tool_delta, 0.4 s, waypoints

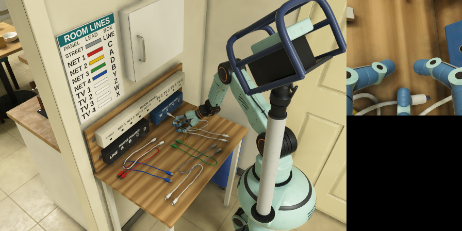R 15 1170 1284, -80 60 -1, -29 -36 89, 34, tips 0 -21 147, 18 11 146, -29 16 150. Base. Camera 1200, 0 64 76, 100 1 0

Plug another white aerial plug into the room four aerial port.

R499500468500500500496t500500500i500500500m507495498
